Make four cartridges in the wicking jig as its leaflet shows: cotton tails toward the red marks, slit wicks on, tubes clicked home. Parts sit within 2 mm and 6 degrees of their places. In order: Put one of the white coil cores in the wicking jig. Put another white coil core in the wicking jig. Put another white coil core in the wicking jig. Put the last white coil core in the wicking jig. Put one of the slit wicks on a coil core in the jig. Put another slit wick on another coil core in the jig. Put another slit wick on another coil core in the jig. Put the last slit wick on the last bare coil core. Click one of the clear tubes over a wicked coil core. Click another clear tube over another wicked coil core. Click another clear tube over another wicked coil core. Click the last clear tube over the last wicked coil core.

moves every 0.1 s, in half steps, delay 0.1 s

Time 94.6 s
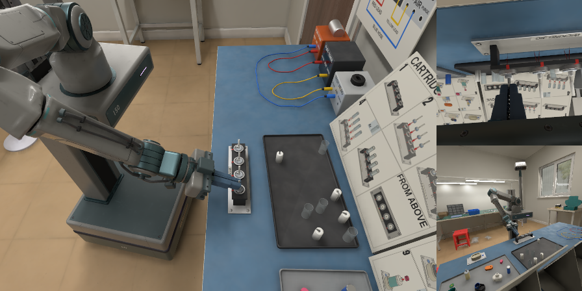C548 R506646345589546497503500600001e404547337

hold
hold
R500500500500500500512
hold
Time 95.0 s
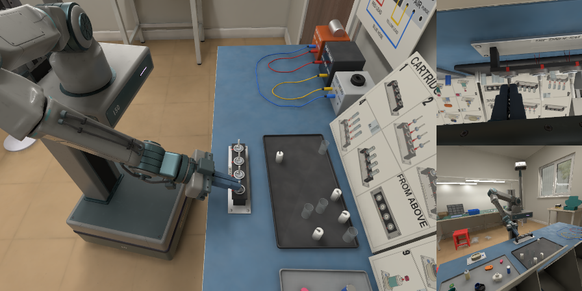C548 R506647345588546497503500600001e404547336

hold
hold
R500498500500502500504
R501498499501506501500
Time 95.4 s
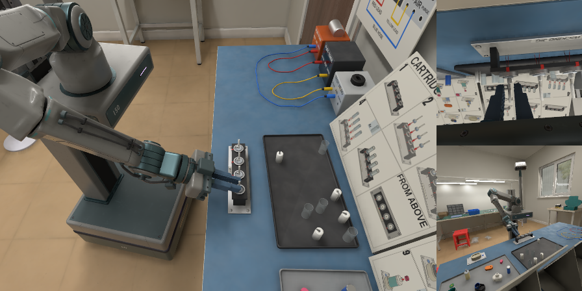C548 R506647345589546497503500600017e404548336

R503500500502514504507
R504502498500522506500
R506500500502530507500
R506500497502534507500
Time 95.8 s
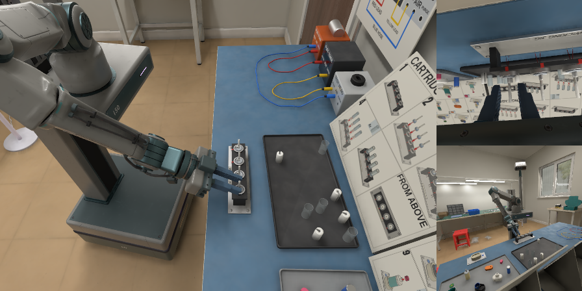C548 R506647345586549487515500599024e410544338

R504500498502534507500
R503502497502534510500
R504500498503534508500
R503500500502532507500e547486526
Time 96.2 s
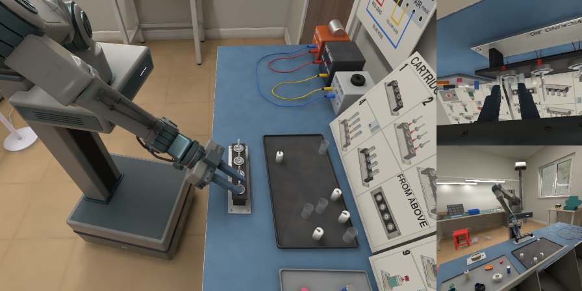C548 R507647344578554468538500592024e423538344

R501500499503528506500
R501500499502520504500
R503500500501512501500
hold
